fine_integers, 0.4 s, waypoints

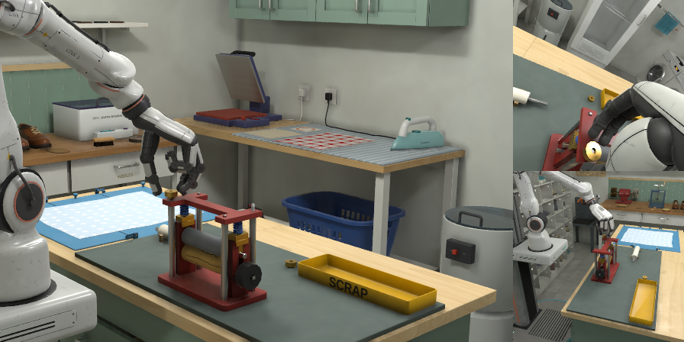R 495 82 244, 0 1 -100, 94 -35 0, 37, tips 21 38 177, 33 96 178, 9 95 178, -14 57 94, -30 56 85. Base. Camera -561 -1324 660, 67 71 -21, 73 -68 1
49542,8229,24397,-25752,-17826,-124,3699,2134,3750,17694,3343,9620,17829,921,9538,17770,-1397,5671,9399,-2998,5573,8459,0,0,0

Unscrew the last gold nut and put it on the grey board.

49659,8223,24293,-30409,-7504,-28,3707,2123,3764,17693,3420,9655,17824,919,9550,17751,-1408,5722,9349,-2959,5576,8479,2,4,0
